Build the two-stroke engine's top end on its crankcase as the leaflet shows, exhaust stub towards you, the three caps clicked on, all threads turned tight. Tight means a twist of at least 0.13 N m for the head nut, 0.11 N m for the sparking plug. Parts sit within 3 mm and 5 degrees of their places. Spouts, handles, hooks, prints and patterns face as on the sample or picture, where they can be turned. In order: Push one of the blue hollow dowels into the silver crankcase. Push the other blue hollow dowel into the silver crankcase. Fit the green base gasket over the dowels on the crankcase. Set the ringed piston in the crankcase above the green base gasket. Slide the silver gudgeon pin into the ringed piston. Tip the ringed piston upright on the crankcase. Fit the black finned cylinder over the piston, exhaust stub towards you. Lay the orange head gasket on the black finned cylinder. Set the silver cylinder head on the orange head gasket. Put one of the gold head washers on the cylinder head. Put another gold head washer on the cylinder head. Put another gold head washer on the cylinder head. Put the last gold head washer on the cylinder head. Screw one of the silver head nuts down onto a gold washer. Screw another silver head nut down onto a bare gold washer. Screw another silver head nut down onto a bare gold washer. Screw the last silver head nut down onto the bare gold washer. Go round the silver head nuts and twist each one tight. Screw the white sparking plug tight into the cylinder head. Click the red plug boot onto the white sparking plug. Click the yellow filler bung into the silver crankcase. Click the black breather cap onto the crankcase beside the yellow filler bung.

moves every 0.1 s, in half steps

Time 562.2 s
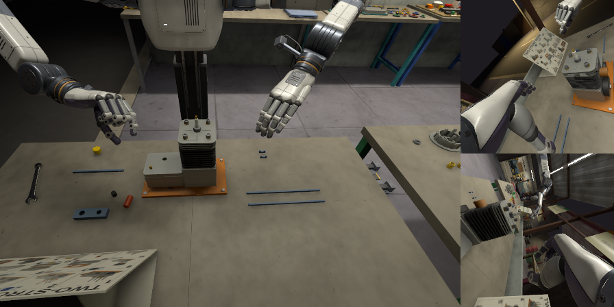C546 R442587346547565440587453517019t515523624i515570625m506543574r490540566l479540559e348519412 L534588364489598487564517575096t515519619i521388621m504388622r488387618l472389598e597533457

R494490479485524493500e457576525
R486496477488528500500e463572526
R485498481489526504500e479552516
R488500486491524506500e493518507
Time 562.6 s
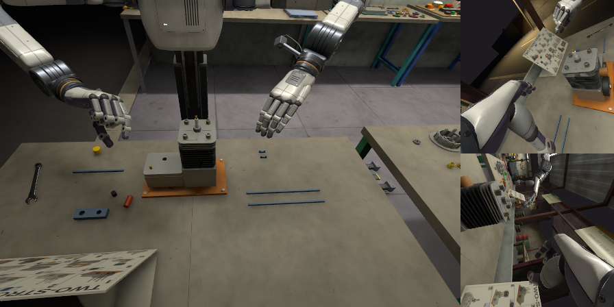C546 R440585341536557426587451505019t515523624i515570625m506543574r490540566l479540559e340533416 L534588364489598487564517575096t515519619i521388621m504388622r488387618l472389598e597532457

R490504486494522509500e510480492
R487506483495524513500e519462485
R481508480497530518500e528450479
R475516483502532523500e530450479
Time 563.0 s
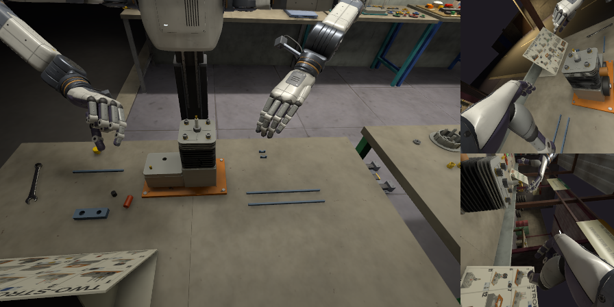C546 R436586337517556419591459490019t515523624i515570625m506543574r490540566l479540559e344527414 L534588364489598487564517575096t515519619i521388621m504388622r488387618l472389598e598533457

R472516487507530528500e532450480
R475520493511524528500e534452482
R476522498515520531500e540450481
R479524502521516530500e537452485
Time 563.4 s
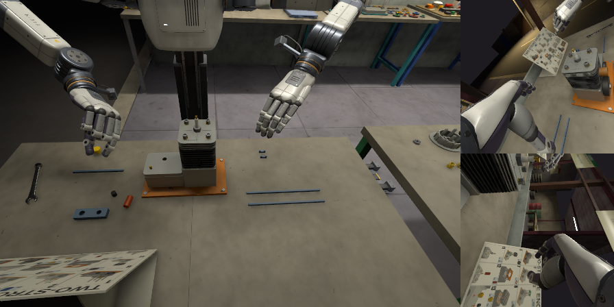C546 R430590335493561421593476473019t515523624i515570625m506543574r490540566l479540559e351517410 L534588364489598487564517575096t515519619i521388621m504388622r488387618l472389598e597533457

R482524509525510529500e539450487
R483524513525506527500e541450489
R485522516528502526500e547450490
R488522518532496524500e542454494
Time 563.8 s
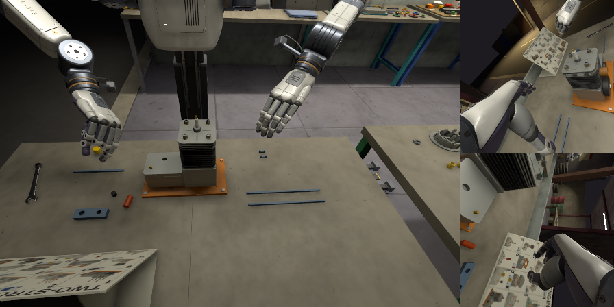C546 R425596338473571436594504465019t515523624i515570625m506543574r490540566l479540559e359507407 L534588364489598487564517575096t515519619i521388621m504388622r488387618l472389598e597533457

R492520521533492520500e531468496
R496518524534490516500e521480498
R497518526534488514500e515488497
R494512521528492515500e515492495
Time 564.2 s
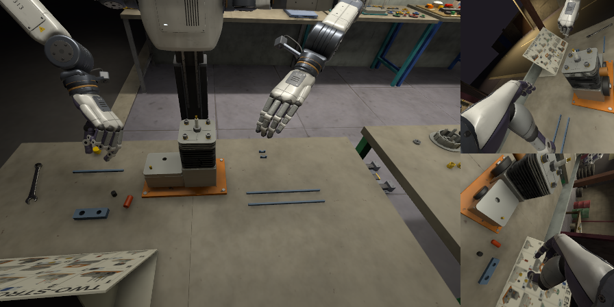C546 R424600344467581452594524476019t515523624i515570625m506543574r490540566l479540559e364503407 L534588364489598487564517575096t515519619i521388621m504388622r488387618l472389598e597533457

R483506515520502522500e512500492
R473504511513512531500e512510488
R470504509510516534500e511520484
R468506506510516534500e512524482
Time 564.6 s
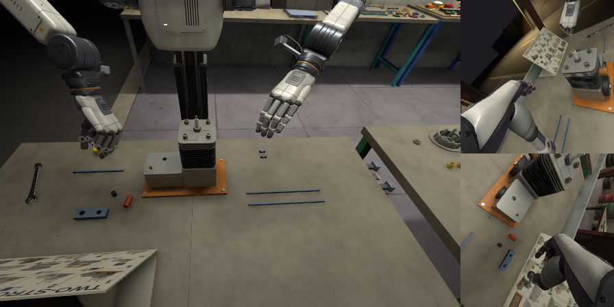C546 R418601347448577463586545474019t515523624i515570625m506543574r490540566l479540559e366504404 L534588364489598487564517575096t515519619i521388621m504388622r488387618l472389598e597533457

R468506506510516534500e514528480
R475504505509514528500e513524482
R487502502503508515500e508514489
hold
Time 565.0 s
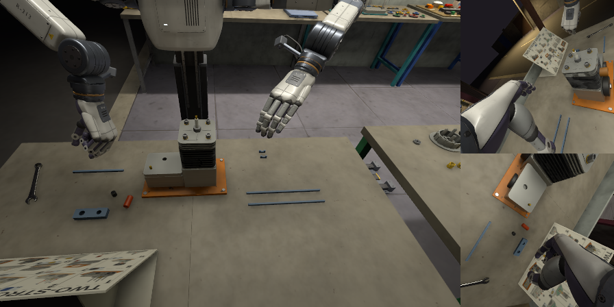C546 R413602348432568473573561470019t515523624i515570625m506543574r490540566l479540559e369509401 L534588364489598487564517575096t515519619i521388621m504388622r488387618l472389598e597533457

hold
hold
R500500500e492510501
Re474540499
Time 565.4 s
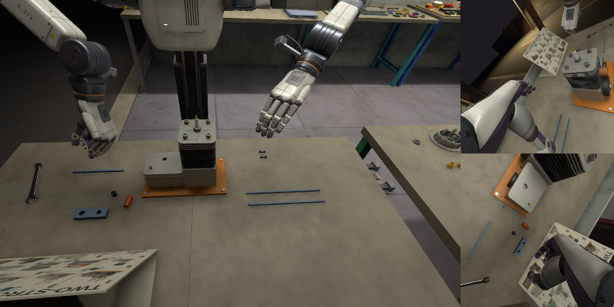C546 R413602348432568472573561470019t515523624i515570625m506543574r490540566l479540559e368510401 L534588364489598487564517575096t515519619i521388621m504388622r488387618l472389598e597533457

R500500500502500500500e462562499
Re464568499
Re465574502
Re471574503
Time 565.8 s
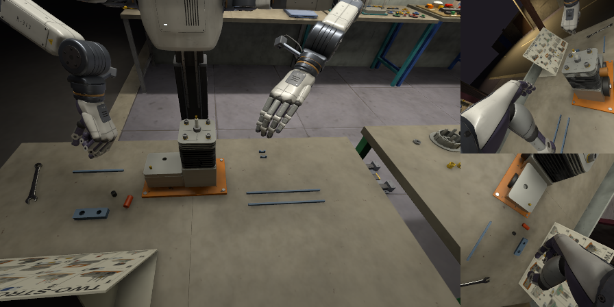C546 R412602348432568473573562470019t515523624i515570625m506543574r490540566l479540559e360524401 L534588364489598487564517575096t515519619i521388621m504388622r488387618l472389598e597533457

Re477572504
Re485568503
Re487568506 Le500500500
Re491568506
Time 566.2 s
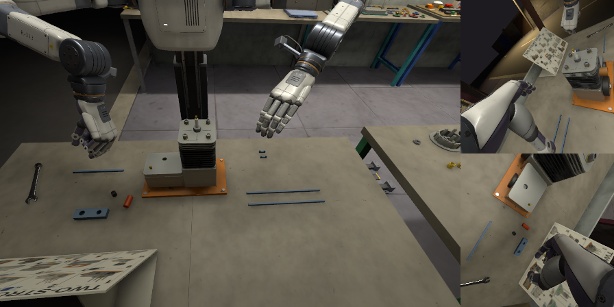C546 R413602348432568473573562470019t515523624i515570625m506543574r490540566l479540559e357538402 L534588364489598487564517575096t515519619i521388621m504388622r488387618l472389598e597533457

Re495568507
Re501572508
Re504568509
Re508568510
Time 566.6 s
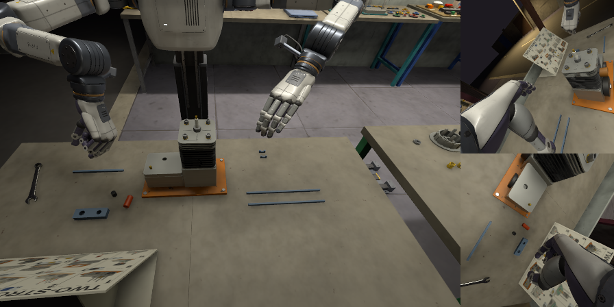C546 R412602348432568473573562470019t515523624i515570625m506543574r490540566l479540559e356553404 L534588364489598487564517575096t515519619i521388621m504388622r488387618l472389598e597532457

Re512570510
Re516570511
Re520568512
Re526568513
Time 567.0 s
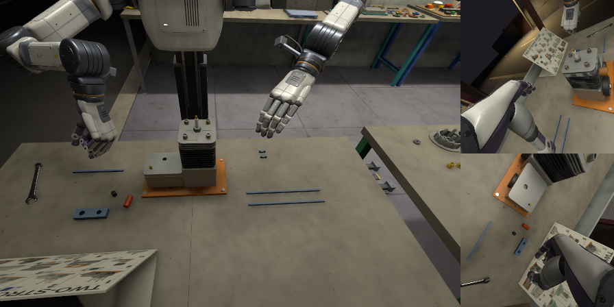C546 R412602348432568473573562470019t515523624i515570625m506543574r490540566l479540559e359568406 L534588364489598487564517575096t515519619i521388621m504388622r488387618l472389598e597533457

Re532568514
Re530558514
hold
hold
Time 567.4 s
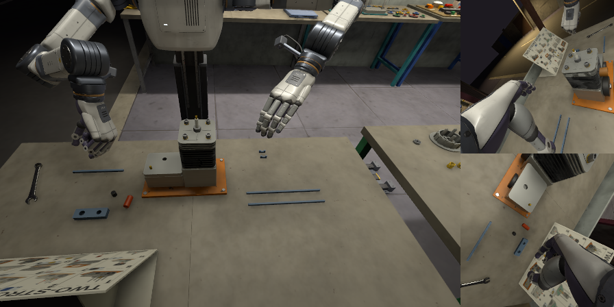C546 R412602348432568473573562470019t515523624i515570625m506543574r490540566l479540559e365579409 L534588364489598487564517575096t515519619i521388621m504388622r488387618l472389598e597533457

R500500500
hold
hold
R507524497496494487500t500502500i501497500
R513550494493488474500t500509498i501491498m500500498r500500498l500500499
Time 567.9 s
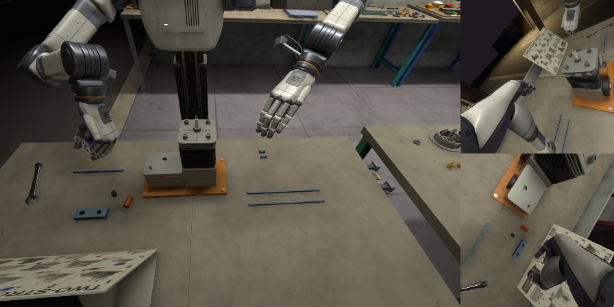C546 R414605347436571470577557471016t515524624i515569625m506543574r490540566l479540559e364580410 L534588364489598487564517575096t515519619i521388621m504388622r488387618l472389598e597533457

R515564495492484468500t500503500i500496500m500501500r499500500l500499500
R516564493490484468500t499498501i499503501m500500501r500500501
R516562493490484468500m500500501r500500501l500500501
R518564493492484468500
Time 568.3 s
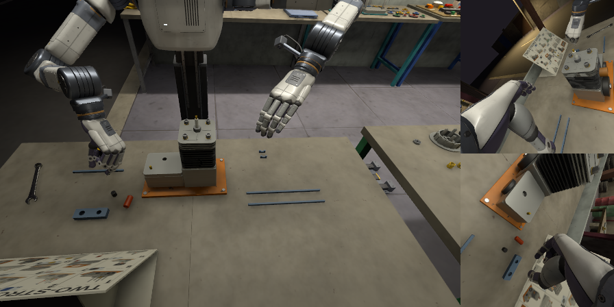C546 R418619345458581459591535478016t515525625i515569626m506543574r490540566l479539559e358587420 L534588364489598487564517575096t515519619i521388621m504388622r488387618l472389598e597533457

R516564493492484468500t500499500
R516564493490484468500
R514564492490484468500
R514566492492484468500
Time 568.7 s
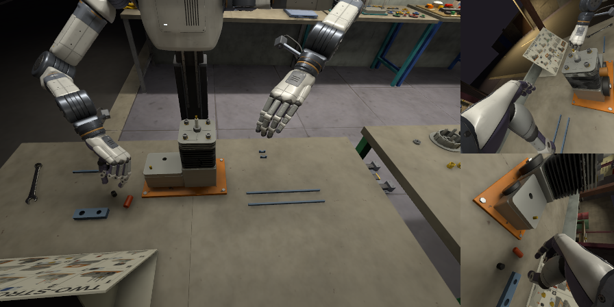C546 R422631344480585451598515486017t515524624i515569626m506543574r490540566l479539560e354592429 L534588364489598487564517575096t515519619i521388621m504388622r488387618l472389598e597533457

R512570492493488474500
R509574494493492480500
R507548497
R502518500499498496500
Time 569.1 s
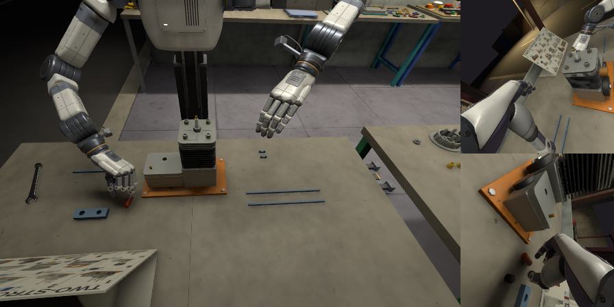C546 R424645342495585447600500492017t515524624i515569626m506543574r490540566l479539560e355596433 L534588364489598487564517575096t515519619i521388621m504388622r488387618l472389598e597533457

hold
hold
R512510500
R522522500500498500500
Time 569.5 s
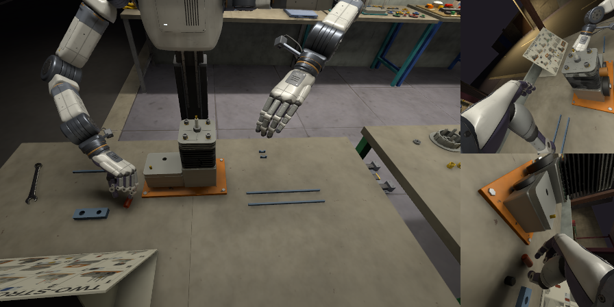C546 R426646343497585447600500493017t515524624i515569626m506543574r490540566l479539560e356597433 L534588364489598487564517575096t515519619i521388621m504388622r488387618l472389598e597533457

R520526500
R508522499
R502522500
R502520502
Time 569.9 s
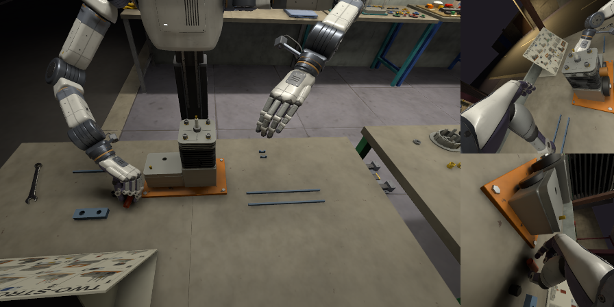C546 R428651342497585447600500494017t515524624i515569626m506543574r490540566l479539560e359599433 L534588364489598487564517575096t515519619i521388621m504388622r488387618l472389598e597533457

R500514502
hold
hold
Rt500506500i500493500
hold
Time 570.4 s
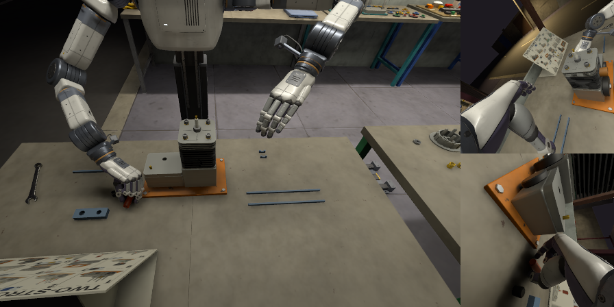C546 R428652343497585447600500494015t514525624i515568626m506543574r490540566l479539560e359599433 L534588364489598487564517575096t515519619i521388621m504388622r488387618l472389598e597533457

Ri501493500
Rt500505500i501492500
Ri501493500
Rt501505500i501493499
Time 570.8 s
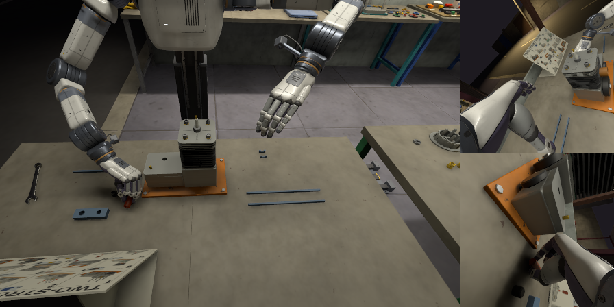C546 R428652343497584447600499494006t515531625i515561627m506543574r490540566l479539560e359599433 L534588364489598487564517575096t515519619i521388621m504388622r488387618l472389598e597533457

Rt501504499i501493498
Rt501508497i502489496m500500498r500500498l500500498
Rt501512496i502486495m500500497r500500497l501500497
Rt501511497i502488496m500500497r500500497
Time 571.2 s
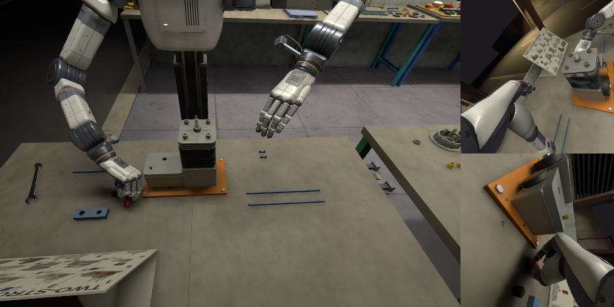C546 R428652343497585447600500494005t515531624i516559626m506543572r490540564l479539558e359599433 L534588364489598487564517575096t515519619i521388621m504388622r488387618l472389598e597533457

Rt501507498i501493498m500500497r500500497l501501497
Rt501506498i501495498m500500497r500500497
Rm500500497r500500497l500500498
Rt501505499i501495499l500500499
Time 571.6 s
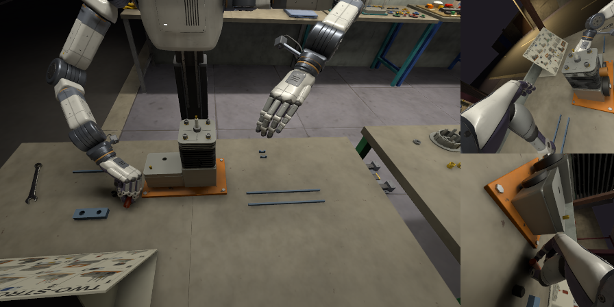C546 R428652343497585447600500494005t515531624i516559626m507544568r490540560l479540554e359599433 L534588364489598487564517575096t515519619i521388621m504388622r488387618l472389598e597533457

Rt500501500i500498500m500500501r500500501l500500501
Rt500499500i500501500m500500502
Rt500497500i500503500
Rt500495500i499505500
